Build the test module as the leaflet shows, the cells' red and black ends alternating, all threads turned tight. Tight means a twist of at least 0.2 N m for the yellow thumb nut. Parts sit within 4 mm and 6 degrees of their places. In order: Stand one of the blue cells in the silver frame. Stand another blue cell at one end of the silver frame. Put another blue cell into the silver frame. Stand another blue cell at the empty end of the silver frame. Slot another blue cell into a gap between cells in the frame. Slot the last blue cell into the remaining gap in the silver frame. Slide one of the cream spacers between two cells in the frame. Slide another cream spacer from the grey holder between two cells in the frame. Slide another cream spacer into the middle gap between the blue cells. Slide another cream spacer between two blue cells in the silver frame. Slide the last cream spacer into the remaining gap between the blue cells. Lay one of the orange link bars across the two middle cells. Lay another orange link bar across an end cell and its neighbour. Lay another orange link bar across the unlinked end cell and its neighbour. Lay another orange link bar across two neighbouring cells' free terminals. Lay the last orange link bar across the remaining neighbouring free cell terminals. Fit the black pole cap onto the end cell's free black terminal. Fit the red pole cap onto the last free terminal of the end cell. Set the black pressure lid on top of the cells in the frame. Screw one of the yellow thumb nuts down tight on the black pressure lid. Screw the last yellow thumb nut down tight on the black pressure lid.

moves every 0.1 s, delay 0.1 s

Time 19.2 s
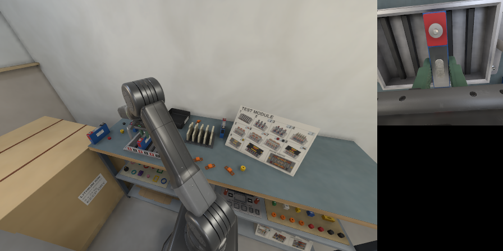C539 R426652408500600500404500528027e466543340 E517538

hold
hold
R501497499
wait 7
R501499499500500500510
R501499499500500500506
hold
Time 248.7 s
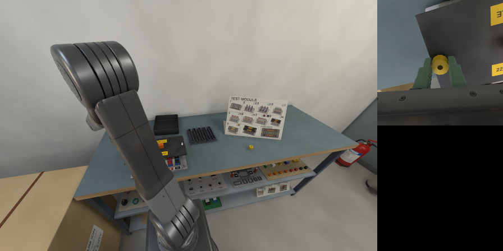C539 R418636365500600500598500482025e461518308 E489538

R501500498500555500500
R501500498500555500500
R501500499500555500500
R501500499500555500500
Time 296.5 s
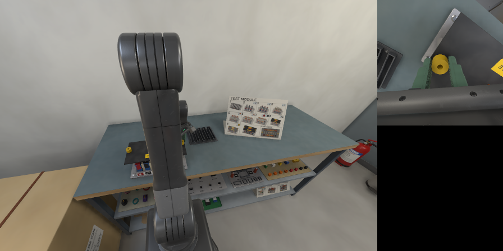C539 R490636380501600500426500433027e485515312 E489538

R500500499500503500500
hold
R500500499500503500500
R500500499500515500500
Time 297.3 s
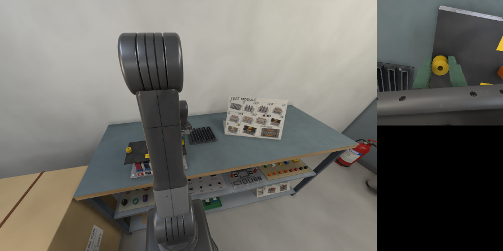C539 R490636380501600500409500458026e485515312 E489538

hold
R500500500500500500500
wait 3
R500500500500500500510
R500500500500500500509
hold
hold
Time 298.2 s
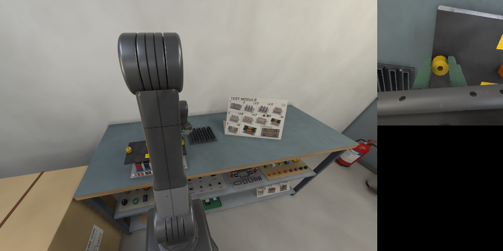C539 R490636380500600500409500458026e485515312 E489538

hold
hold
R500495499
R500485499501502500500
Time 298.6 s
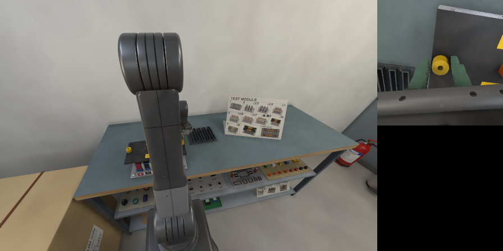C539 R490636380500600499409500458035e485515312 E489538

R504476500501500500500
R515471502500496500500
R530472506499491500526
R544478509500487500500
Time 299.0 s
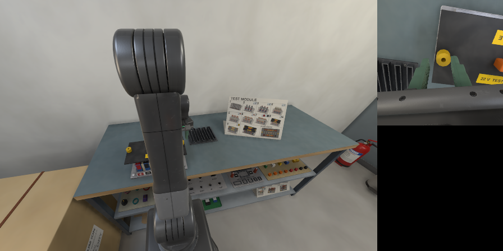C539 R495626381500600500411500455035e488513306 E489538

R553485511500484500500
R557490511500483499500
R558493512500482499500
R558495511500482500500
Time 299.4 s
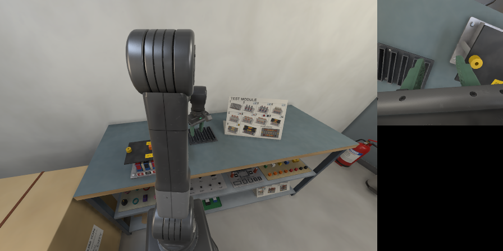C539 R517619386500600500424500435061e493514311 E489538

R558497511500482500500
R558499511500482499500
R557500512500482499500
R557501512500482499500
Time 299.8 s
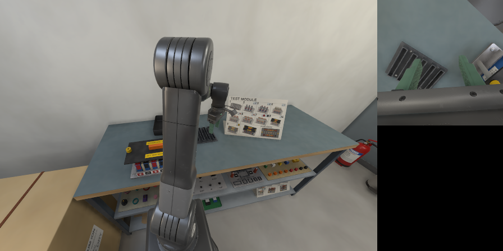C539 R543618391499600500445500417061e503518321 E489538

R557501511500482499500
R557502511500483499500
R556502511500483499500
R555503510500483499500
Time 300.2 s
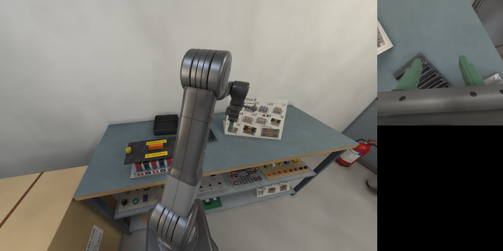C539 R568619397500600500468500405061e516526332 E489538

R548502509500485500500
R535502507500489500500
R521501504501493499500
R509500500
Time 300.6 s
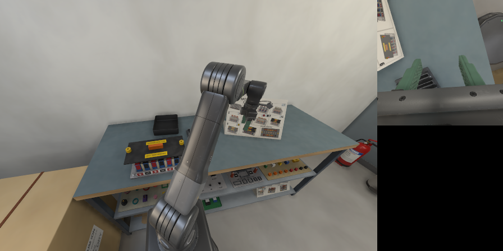C539 R586621401499600499488499401061e525533338 E489538

R502498499500499499500
R499499499
hold
hold
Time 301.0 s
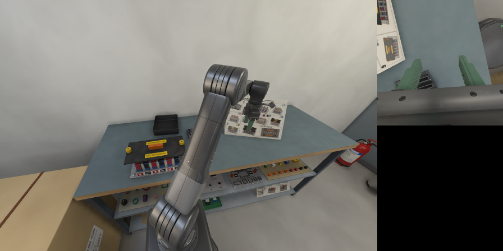C539 R588621401500600500490500401061e526533338 E489538

hold
R498498498
hold
hold
hold
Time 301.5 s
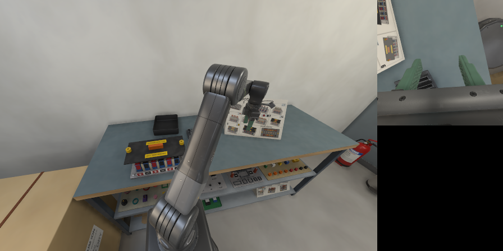C539 R588620401500600500490500401061e525533338 E489538

hold
hold
hold
hold
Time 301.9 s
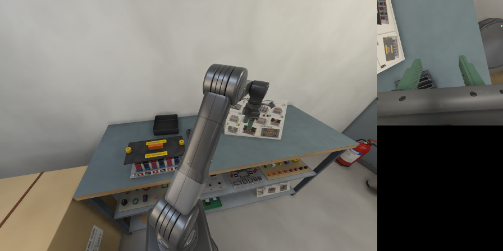C539 R588620401500600500490500401061e525533338 E489538

hold
hold
hold
hold
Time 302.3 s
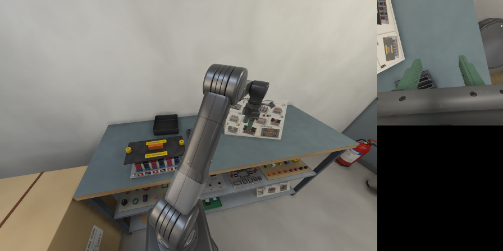C539 R588620401500600500490500401061e525533338 E489538

done
